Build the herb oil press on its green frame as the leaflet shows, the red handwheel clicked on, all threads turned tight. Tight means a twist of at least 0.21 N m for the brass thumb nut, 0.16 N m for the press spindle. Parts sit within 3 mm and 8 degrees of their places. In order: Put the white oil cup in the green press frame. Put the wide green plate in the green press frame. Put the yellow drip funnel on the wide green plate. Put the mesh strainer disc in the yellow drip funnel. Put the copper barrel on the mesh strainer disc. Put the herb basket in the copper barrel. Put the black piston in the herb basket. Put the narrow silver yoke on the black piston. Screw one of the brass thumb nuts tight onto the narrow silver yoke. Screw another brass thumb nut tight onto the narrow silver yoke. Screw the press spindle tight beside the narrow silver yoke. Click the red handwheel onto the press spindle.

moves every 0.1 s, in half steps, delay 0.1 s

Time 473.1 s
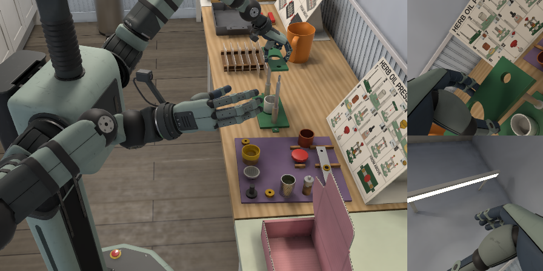C541 R516609401587490549541458419080t513490603i518589604m503590605r489590602e423622342 L562696576501600500400501492052t513494605i520429605m505429605r492464547e489607543

L501510506
hold
hold
hold
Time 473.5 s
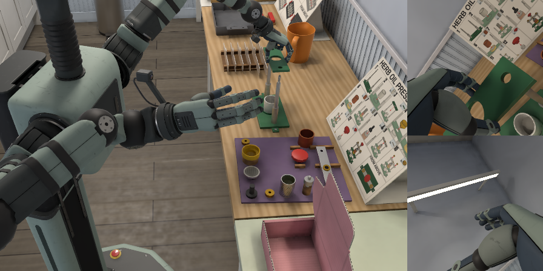C541 R516609400587490549541458419080t513490603i518589604m503590605r489590602e423622342 L562697577501600500400501492052t513494605i520429605m505429605r492464547e490609544

hold
hold
L498496496
L497496493
hold
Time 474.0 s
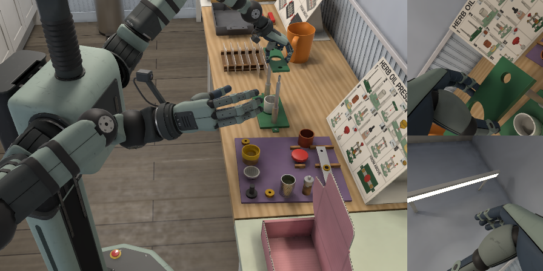C541 R516609400587490549541458419080t513490603i518589604m503590605r489590602e423621342 L562697576501600500400501492052t513494605i520429605m505429605r492464547e490609544

L497496498
hold
hold
L498504499503500499500
L498512499507498500500
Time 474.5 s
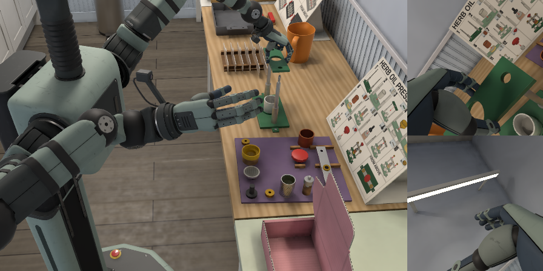C541 R516609400587490549541458419080t513490603i518589604m503590605r489590602e423621342 L562698576502600501400502492052t513494605i520429605m505429605r492464547e490609544

L498516496509498501500
L498516496509498501500
L498520499
L497528501
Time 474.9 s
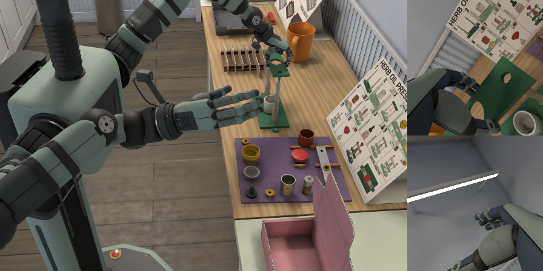C541 R516609400587490549541458419080t513490603i518589604m503590605r489590602e423621342 L563702576501600506400502491052t513494605i520429605m505429605r492464547e493610541

L497530501500498500500
L497528501
L497516498
L497504498
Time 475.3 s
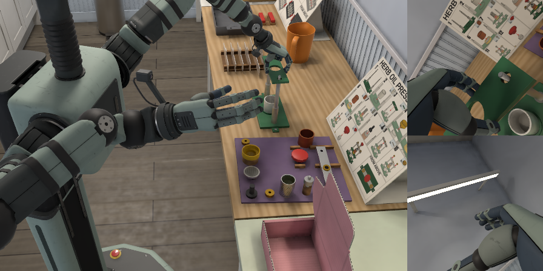C541 R516609401587490549541458419080t513490603i518589604m503590605r489590602e423622342 L563709576501600506401501490052t513494605i520429605m505429605r492464547e495614542

hold
hold
hold
hold
L497498498504502500500
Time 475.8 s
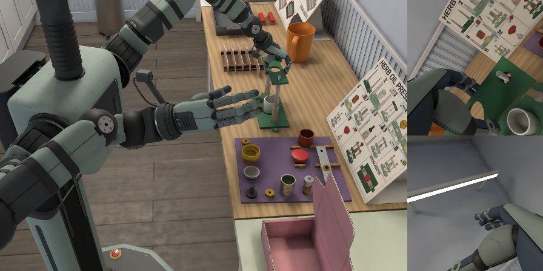C541 R516609400587490549541458419080t513490603i518589604m503590605r489590602e423622342 L563709576501600506401501490052t513494605i520429605m505429605r492464547e495614543

L498498496509502501500
L498500496509502501500
L498504496
L497508498
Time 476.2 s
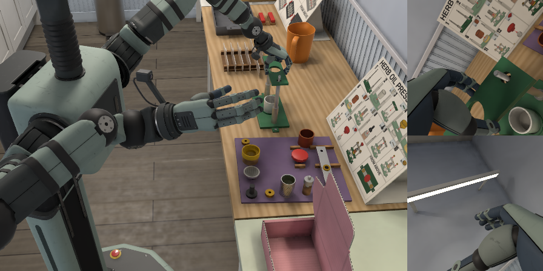C541 R516609400587490549541458419080t513490603i518589604m503590605r489590602e423621342 L563709576500599511400501492052t513494605i520429605m505429605r492464547e496614540

L497508501
L497506501
L498506499
L497504498
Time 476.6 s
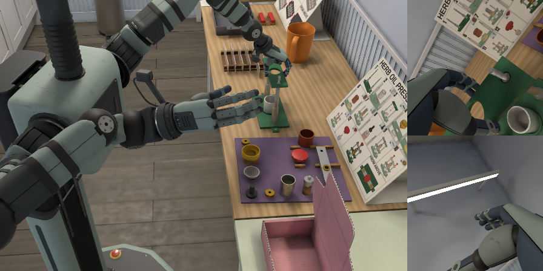C541 R516609401587490549541458419080t513490603i518589604m503590605r489590602e423621342 L563712576500599511400501492052t513494605i520429605m505429605r492464547e497615541

hold
hold
hold
hold
L498514499
